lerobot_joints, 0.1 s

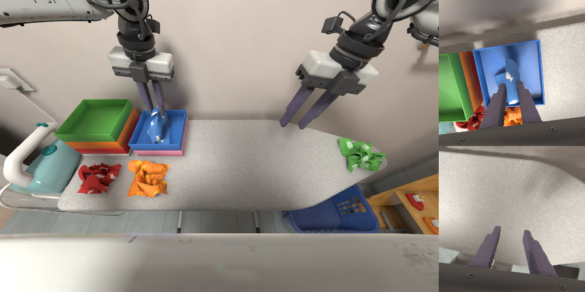R joints 101 54 -86 108 -74 92 -124, 430 -206 1050, 0 17 -99, 0 -99 -17, 45. L joints 114 32 -111 89 -74 90 -127, 500 198 1032, 0 14 -99, 0 -99 -14, 22. Torso joints 387. Base. Head 0 55. Camera 142 0 1345, 57 0 -82, 0 -100 0
{"right_j1.pos": 101.1, "right_j2.pos": 54.1, "right_j3.pos": -86.5, "right_j4.pos": 108.3, "right_j5.pos": -74.4, "right_j6.pos": 91.5, "right_j7.pos": -124.3, "right_grip.pos": 35, "left_j1.pos": 114.0, "left_j2.pos": 31.9, "left_j3.pos": -110.5, "left_j4.pos": 89.3, "left_j5.pos": -74.4, "left_j6.pos": 89.5, "left_j7.pos": -127.0, "left_grip.pos": 17, "t1.pos": 386.7, "forward.pos": 0.0, "left.pos": 0.0, "turn_left.pos": 0.0, "pan.pos": 0.0, "tilt.pos": 54.9}

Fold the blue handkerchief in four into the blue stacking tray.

{"right_j1.pos": 101.1, "right_j2.pos": 54.1, "right_j3.pos": -86.5, "right_j4.pos": 108.3, "right_j5.pos": -74.4, "right_j6.pos": 91.5, "right_j7.pos": -124.3, "right_grip.pos": 35, "left_j1.pos": 114.0, "left_j2.pos": 31.8, "left_j3.pos": -110.5, "left_j4.pos": 89.3, "left_j5.pos": -74.4, "left_j6.pos": 89.5, "left_j7.pos": -127.0, "left_grip.pos": 9, "t1.pos": 386.7, "forward.pos": 0.2, "left.pos": 0.0, "turn_left.pos": 0.0, "pan.pos": 0.0, "tilt.pos": 54.9}
